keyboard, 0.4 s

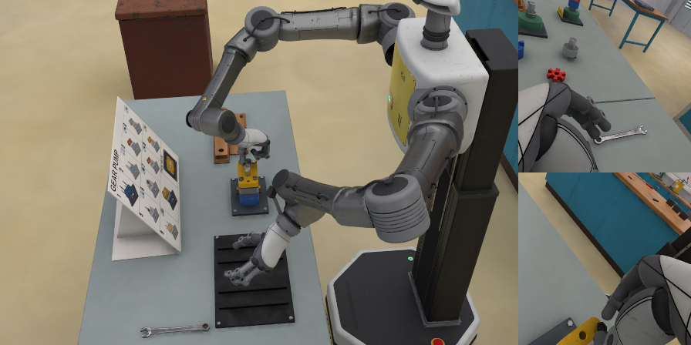R -54 1164 1367, -1 100 4, 87 -1 50, 6, tips 17 35 122, 18 67 124, 7 47 80, -11 43 71. L -97 1122 949, -78 59 23, 13 -21 97, 68, tips 12 -9 134, 26 -93 135, 7 -93 135, -11 -44 71. Base. Camera 1279, -2 66 75, 100 3 0

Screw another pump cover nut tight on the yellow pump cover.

R> f3 w1 q23 x6 thumb 1 2 0 index 1 -3 0
